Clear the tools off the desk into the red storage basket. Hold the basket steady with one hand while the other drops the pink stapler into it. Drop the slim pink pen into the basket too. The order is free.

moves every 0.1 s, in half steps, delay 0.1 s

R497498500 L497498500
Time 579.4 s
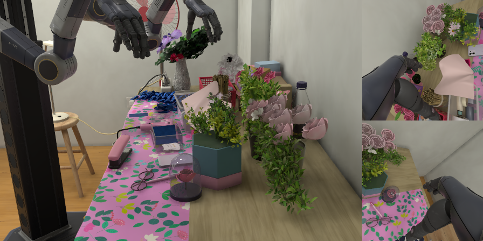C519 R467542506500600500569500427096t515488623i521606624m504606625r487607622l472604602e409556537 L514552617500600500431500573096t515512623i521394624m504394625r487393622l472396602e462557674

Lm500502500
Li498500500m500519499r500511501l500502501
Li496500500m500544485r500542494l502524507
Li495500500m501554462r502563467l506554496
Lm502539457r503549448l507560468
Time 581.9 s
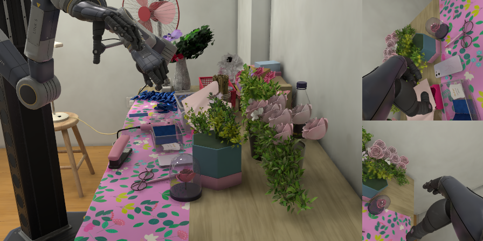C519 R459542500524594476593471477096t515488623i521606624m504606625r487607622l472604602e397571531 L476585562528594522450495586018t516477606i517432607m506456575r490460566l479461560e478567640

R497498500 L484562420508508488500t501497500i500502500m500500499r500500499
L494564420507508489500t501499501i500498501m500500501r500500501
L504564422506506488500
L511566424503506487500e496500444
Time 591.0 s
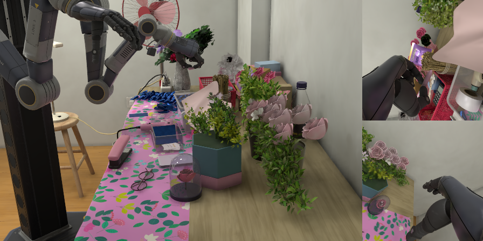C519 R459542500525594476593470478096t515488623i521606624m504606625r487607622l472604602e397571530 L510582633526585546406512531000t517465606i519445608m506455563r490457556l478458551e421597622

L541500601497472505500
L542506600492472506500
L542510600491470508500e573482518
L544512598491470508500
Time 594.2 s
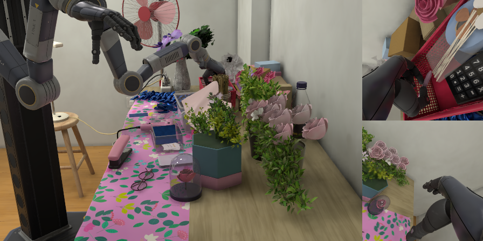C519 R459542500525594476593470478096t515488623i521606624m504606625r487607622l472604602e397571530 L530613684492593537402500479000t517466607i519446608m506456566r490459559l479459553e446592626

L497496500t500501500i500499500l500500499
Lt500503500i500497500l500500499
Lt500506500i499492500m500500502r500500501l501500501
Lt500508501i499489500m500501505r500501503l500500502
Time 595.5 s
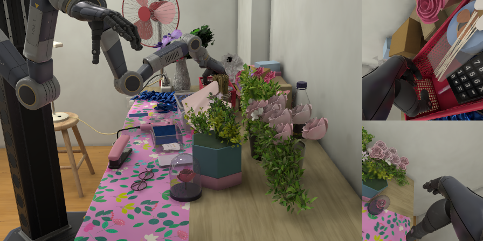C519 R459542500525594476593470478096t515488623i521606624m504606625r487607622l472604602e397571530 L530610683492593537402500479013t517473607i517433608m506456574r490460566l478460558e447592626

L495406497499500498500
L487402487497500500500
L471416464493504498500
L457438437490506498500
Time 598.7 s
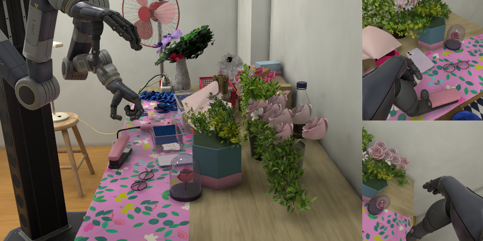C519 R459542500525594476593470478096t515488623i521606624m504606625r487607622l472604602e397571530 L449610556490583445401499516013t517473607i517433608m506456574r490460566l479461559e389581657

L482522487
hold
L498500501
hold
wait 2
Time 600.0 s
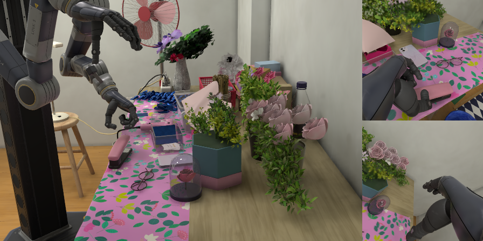C519 R459542500525594476593470478096t515488623i521606624m504606625r487607622l472604602e397571530 L447613555490581442402500518013t517473607i517433608m506456574r490460566l479461559e388580658

Lt502519517i500475517m498486535r499497528l502504515
Lt499531514i502467511m498455546r497470552l499488540
Lt500530506i505475503m499447533r498438547l493455546
Lt498519500m500459513r499439523l491435524
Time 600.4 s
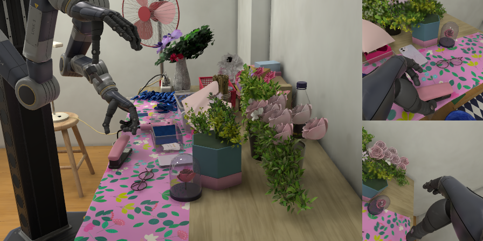C519 R459542500525594476593470478096t515488623i521606624m504606625r487607622l472604602e397571530 L447613555490581442402500518069t518499624i518401625m504428620r488445611l479458591e388580658

Lt498508499i502496500m500477502r500469503l495453503
Lt497503499m500489500r500488498l499477493
Lr500495499l500492496
Lt499499500i500501500m500500499r500498499l500499499
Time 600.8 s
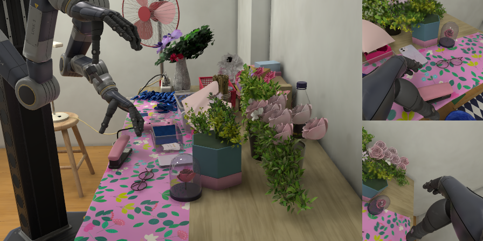C519 R459542500525594476593470478096t515488623i521606624m504606625r487607622l472604602e397571530 L447613555490581442402500518096t515512623i521395625m504394625r488395622l472399604e388580658

L498502501t500490501i500509501m500509500r500510500l500508504
L497508500t500487501i500511500m500512500r500512500l500511505
L497514500t500486500i500510499m500512500r500512500l500512503
L498514501t500487500i500510499m500512500r500512500l500505501
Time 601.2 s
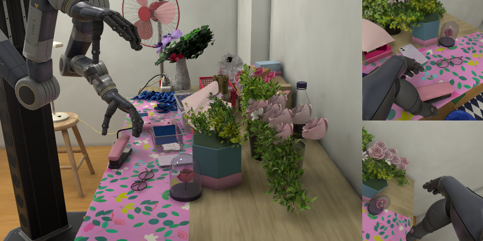C519 R459542500525594476593470478096t515488623i521606624m504606625r487607622l472604602e397571530 L447614555490581442402500518080t515501624i521407626m504405625r488405621l472409609e388580658

L498514501t500493500i500506500m500511500r500510500l500504500
L497514500t500494500i500506500m500505500r500505500
L498514501t500498500i500501500m499500500r500503500
L497514503t500491500i500505500m500501500
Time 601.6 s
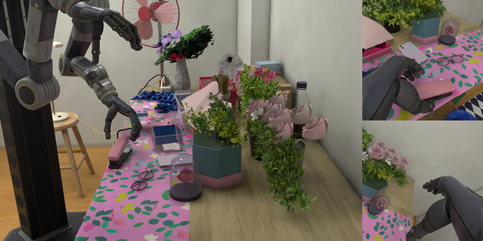C519 R459542500525594476593470478096t515488623i521606624m504606625r487607622l472604602e397571530 L447618554490581442402500518060t515490624i521415625m504415625r488416621l472415609e388580658

L496520501t500499500i500501500m500501500
L497528500t500492500i500506500m500504500
L497532500t500503500i500501500m500502500
L498530501t500503500
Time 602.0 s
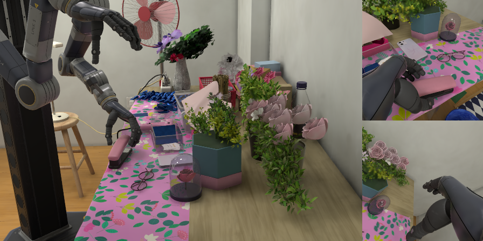C519 R459542500525594476593470478096t515488623i521606624m504606625r487607622l472604602e397571530 L447623555490581442402500518051t515484624i521419625m504417625r488417622l472415609e387580658

L498522501500498500500i500498500
hold
hold
hold
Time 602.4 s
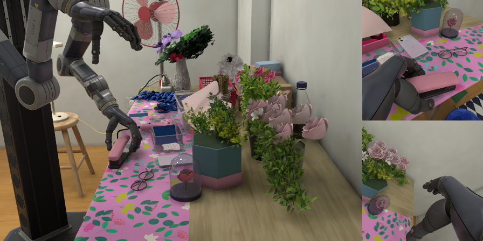C519 R459542500525594476593470478096t515488623i521606624m504606625r487607622l472604602e397571530 L447627555490581442401500517056t515489624i521418625m504418625r488417622l472415609e386580657

hold
Lt500495500i500505500m500505500r500505500l500505500
hold
Lt500495500i500505500m500505500r500505500l500505500
Lt500496500i500505500m500505500r500505500l500505500
Lt500496500m500505500r500505500l500505500
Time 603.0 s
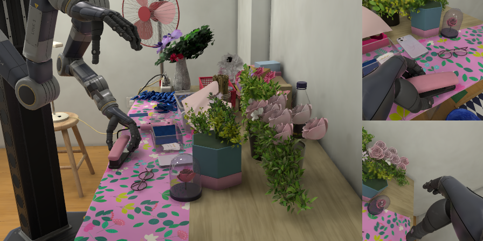C519 R459542500525594476593470478096t515488623i521606624m504606625r487607622l472604602e397571530 L447627555490581442401500517045t515484624i521423625m504423625r488423622l472421609e386580657

Lt500496500i500504500m500505500r500505500l500505500
Lt500496500i500504500m500505500r500505500l500505500
Lt500496500i500504500m500505500r500505500l500505500
Lt500496500i500504500m500505500r500505500l500505500
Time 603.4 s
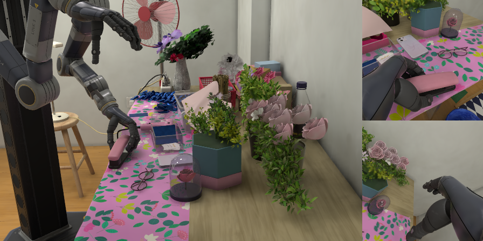C519 R459542500525594476593470478096t515488623i521606624m504606625r487607622l472604602e397571530 L447627555490581442401500517034t515479624i521429625m504430625r488429622l472428609e386580657

Lt500496500i500504500m500505500r500505500l500505500
Lt500496500i500504500m500505500r500505500l500505500
Lt500496500i500502500m500505500r500505500l501505500
Lt500496500i500499500m500505500r500505500l501506500
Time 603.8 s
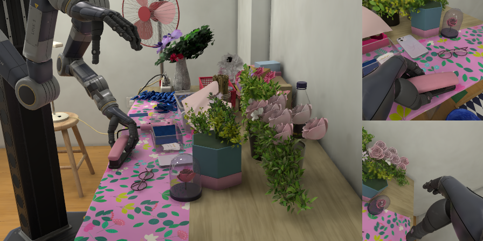C519 R459542500525594477593470478096t515488623i521606624m504606625r487607622l472604602e397571530 L447627555490581442401500517024t515474624i521433625m504436625r488436622l472434609e386580657

Lt500495500m500501500r500505500l500505500
Lt500499500i500501500m500501499r500503500l500502500
Lt500491497i500506499m500504498
Lt501482494i500511497m500507497
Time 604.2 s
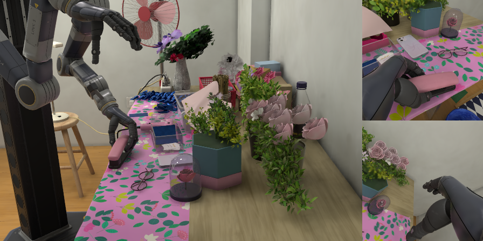C519 R459542500525594476593470478096t515488623i521606624m504606625r487607622l472604602e397571530 L447627555490581442401500517022t515472625i521432625m504437626r488441622l472439609e386580657

Lt502476491i500513496m500509496
Lt502479493
Li499513496m501510496r500501500
Lt502480493l500501500
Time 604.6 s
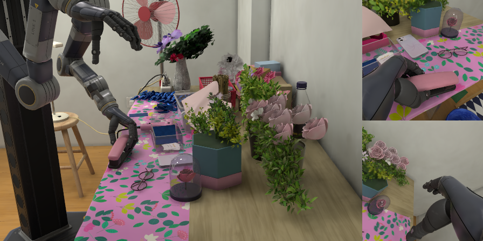C519 R459542500525594477593470478096t515488623i521606624m504606625r487607622l472604602e397571530 L447627555490581442401500517014t515466623i521435625m503438625r488441622l473439609e386580657

Lm501510496
Lt502479492i500513496
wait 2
L498496501
hold
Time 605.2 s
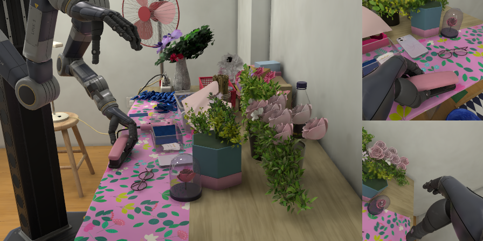C519 R459542500525594476593470478096t515488623i521606624m504606625r487607622l472604602e397571530 L447627554490581442401500517014t516466623i520436624m504439625r488442622l472440609e386580657

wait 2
Rm500498500
Ri498500500m500481499r500489501l500498501
Ri496500500m500456485r500458494l502476507
Ri495500500m502446462r502437467l506446496
